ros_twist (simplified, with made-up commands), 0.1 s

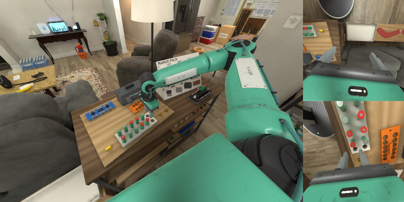R 461 -197 128, -1 0 -100, 99 14 -1, 36. L 405 350 366, 0 0 -100, 0 100 0, 110. Base. Head -28 45. Camera 126 -37 598, 63 -33 -71, -46 -89 0

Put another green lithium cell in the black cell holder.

right_twist: {linear: {x: -0.008, y: 0.038, z: -0.069}, angular: {x: 0.00, y: 0.00, z: 0.00}}
right_gripper: {position: 0.036}
left_twist: {linear: {x: 0.000, y: 0.000, z: 0.000}, angular: {x: 0.00, y: 0.00, z: 0.00}}
left_gripper: {position: 0.110}
cmd_vel: {linear: {x: 0.000, y: 0.000}, angular: {z: 0.00}}
head: {pan: 0.00, tilt: 0.00}
